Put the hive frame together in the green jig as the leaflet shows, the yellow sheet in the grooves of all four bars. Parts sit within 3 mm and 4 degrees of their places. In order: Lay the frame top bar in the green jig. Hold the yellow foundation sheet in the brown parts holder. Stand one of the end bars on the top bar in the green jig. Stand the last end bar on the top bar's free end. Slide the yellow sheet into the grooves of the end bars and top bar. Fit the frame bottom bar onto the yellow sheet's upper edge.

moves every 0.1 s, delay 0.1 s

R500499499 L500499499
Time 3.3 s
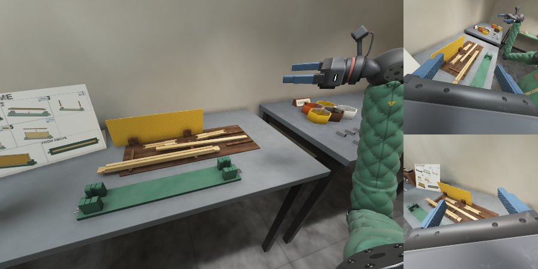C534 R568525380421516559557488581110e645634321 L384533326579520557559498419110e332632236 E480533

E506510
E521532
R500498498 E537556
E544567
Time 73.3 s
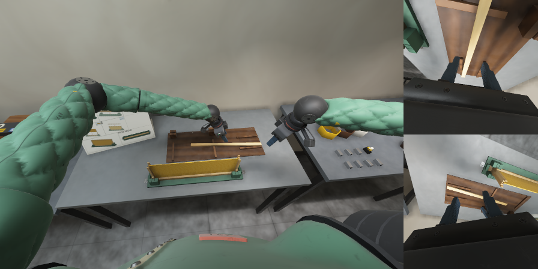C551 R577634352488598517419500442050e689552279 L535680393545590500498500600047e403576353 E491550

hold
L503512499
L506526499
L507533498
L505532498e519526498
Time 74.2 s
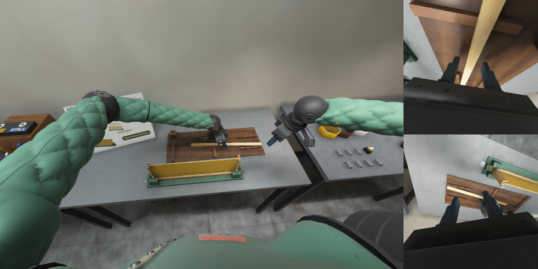C551 R577634352488598517419500442050e689552279 L538698394544590500498500600047e410588351 E491550

hold
L499498499500501500460
L500498499500501500460
L500498499501500500460
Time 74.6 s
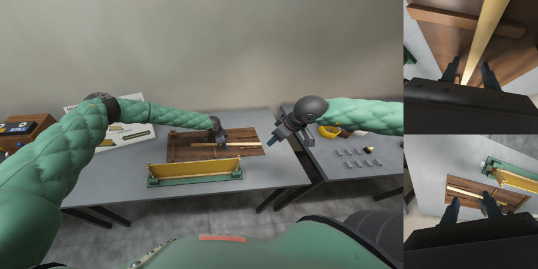C551 R577634352488598517419500442050e689552279 L538699393545590500498500600047e410589351 E491550

L499498499501499500460
hold
L499498498500500500500
hold
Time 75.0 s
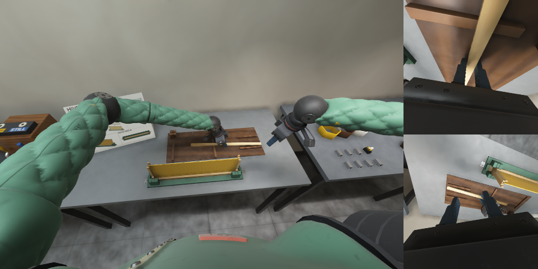C551 R577634352488598517419500442050e689552279 L538699394544590501498500600018e410589351 E491550

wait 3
L499498499
hold
hold
L499483499
L498468498e498484504
L495455495e493475505
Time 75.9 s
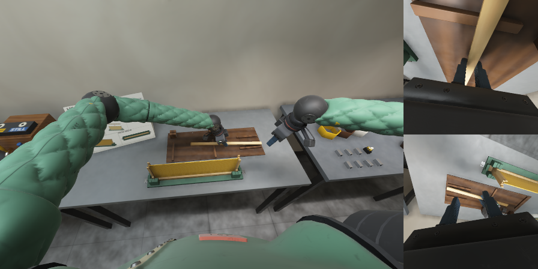C551 R577634352488598517419500442050e689552279 L538695393544590501498500600018e409588351 E491550

L492450489e486472503
L484451482e478471500
L477455475500499500500e472472497
L471461470e469475494
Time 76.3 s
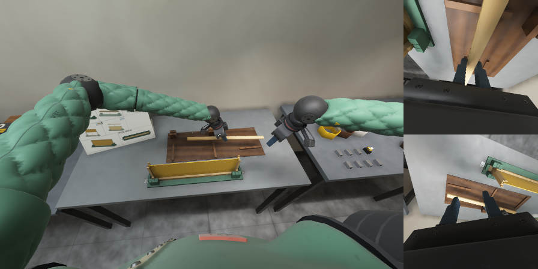C551 R577634352488598517419500442050e689552279 L533675388544590502498499600018e401574352 E491550

L469467466499499500500e466477491
L467471464499498500500
L466478463
L464483460500499500500
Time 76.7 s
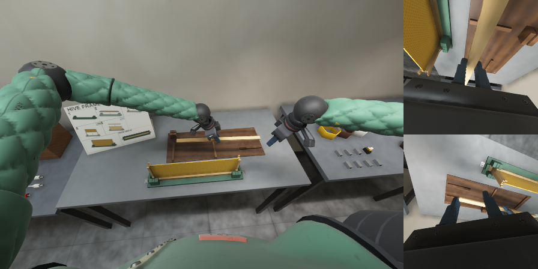C551 R577634352488598517419500442050e689552279 L521662375544590503495499600018e386561349 E491550

L462487459500498500500e463490482
L462490459e465492481
L462491459499498500500e464493479
L464492460
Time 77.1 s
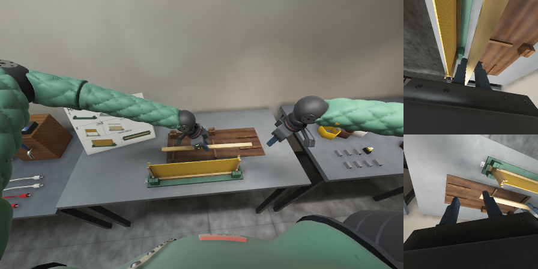C551 R578634352488598517419500442050e689552279 L505657358544589504493499600018e368557340 E491550

L466495462499499501500
L473501470500499501500
L483507481500499500500
L492506491
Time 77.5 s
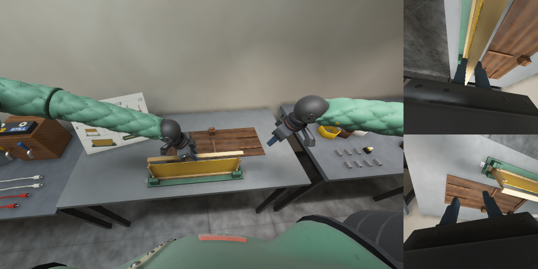C551 R578634352488598517419500442050e690552279 L493656344544590505491499600018e355556331 E491550

L497501497
hold
hold
L500503497
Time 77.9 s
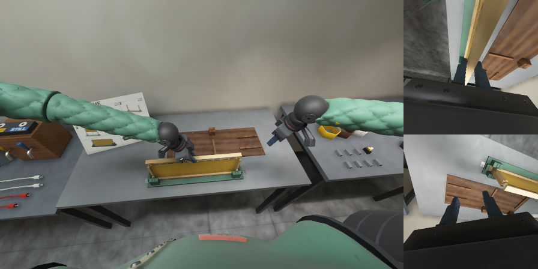C551 R578634353488598517419500442050e690552279 L492657343544590504491500600018e353557329 E491550

L500508497500501500500
L500510498
L499509499500500500500
L499508499
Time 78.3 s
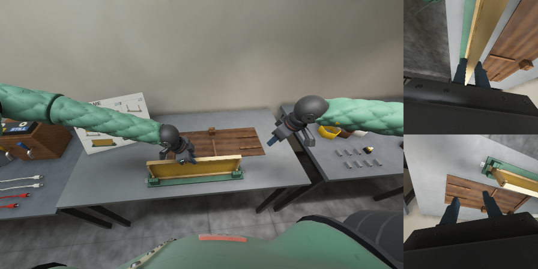C551 R578634352488598517419500442050e690552279 L492661343544590504492500600018e353559329 E491550

L499507499
hold
hold
hold
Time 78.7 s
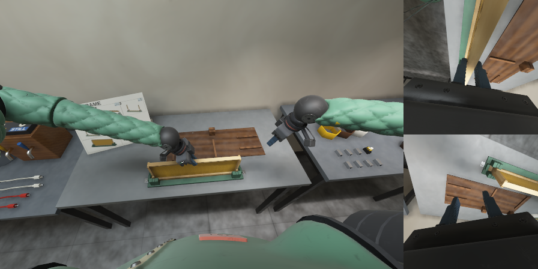C551 R578634352488598517419500442050e690552279 L492663343544590504491500600018e353562329 E491550

L500500498500500500523
hold
L499499499
hold
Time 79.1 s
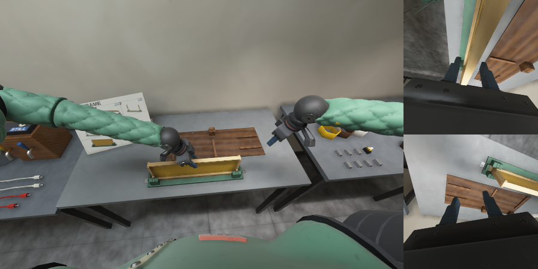C551 R578634352488598517419500442050e690552279 L492664343544590504491500600041e354562329 E491550

L498497499
L495486498e498486500
L491472498e494475497
L489459498
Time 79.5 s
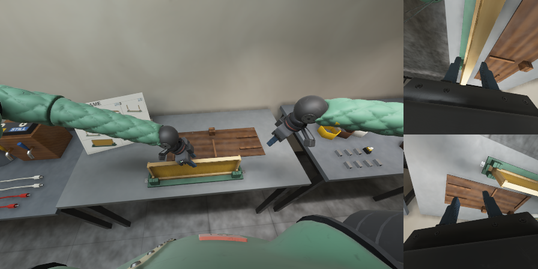C551 R578634352488598517419500442050e690552279 L491662343544590504491500600041e353560329 E491550

L491451497
L496446498
L503448498e502465499
L507448499e505463501
